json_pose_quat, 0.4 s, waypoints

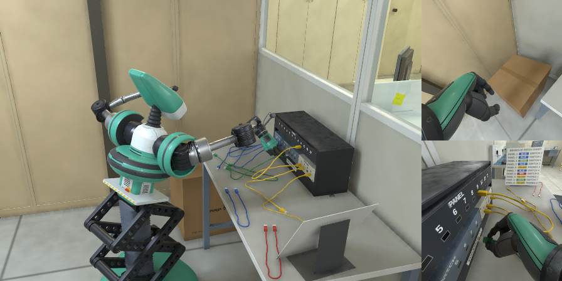R 684 -326 867, 50 -34 -79, -57 -82 0, 1, tips 14 36 124, 17 58 126, 6 45 63, -10 43 56, -22 41 51. L 490 345 961, 14 -17 -98, -76 -65 0, 14, tips 15 -27 124, 15 -68 126, 6 -43 74, -10 -40 66, -21 -39 59. Base. Camera -875 -1395 1776, 64 65 -41, 72 -70 0
{"right": {"position": [0.684, -0.326, 0.867], "rotation": [0.095, 0.904, -0.280, 0.308], "gripper": 0.001, "thumb": [0.014, 0.036, 0.124], "index": [0.017, 0.058, 0.126], "middle": [0.006, 0.045, 0.063], "ring": [-0.010, 0.043, 0.056], "little": [-0.022, 0.041, 0.051]}, "left": {"position": [0.490, 0.345, 0.961], "rotation": [0.048, 0.902, -0.418, 0.100], "gripper": 0.014, "thumb": [0.015, -0.027, 0.124], "index": [0.015, -0.068, 0.126], "middle": [0.006, -0.043, 0.074], "ring": [-0.010, -0.040, 0.066], "little": [-0.021, -0.039, 0.059]}, "base": [0.000, 0.000, 0.000]}

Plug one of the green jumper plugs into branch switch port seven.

{"right": {"position": [0.687, -0.327, 0.863], "rotation": [0.094, 0.904, -0.280, 0.309], "gripper": 0.000, "thumb": [0.020, 0.060, 0.114], "index": [0.020, 0.031, 0.114], "little": [-0.021, 0.041, 0.052]}, "left": {"position": [0.490, 0.345, 0.962], "rotation": [0.048, 0.902, -0.418, 0.101], "gripper": 0.013, "thumb": [0.015, -0.026, 0.124], "index": [0.015, -0.068, 0.125]}}
